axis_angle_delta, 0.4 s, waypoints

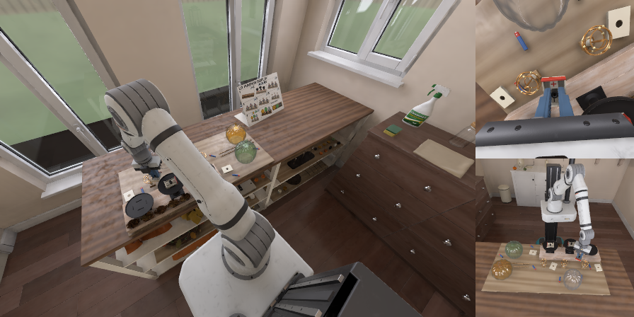R 614 119 118, 2 0 -100, -58 -82 -1, 12. Base. Head -40 49. Camera -17 100 791, 50 -42 -76, -64 -77 0

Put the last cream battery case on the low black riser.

position: -6.1 8.9 2.2; rotation: 0.02 0.01 -1.00 45.6; gripper: 0.0
base: 0.0 0.0 0.0
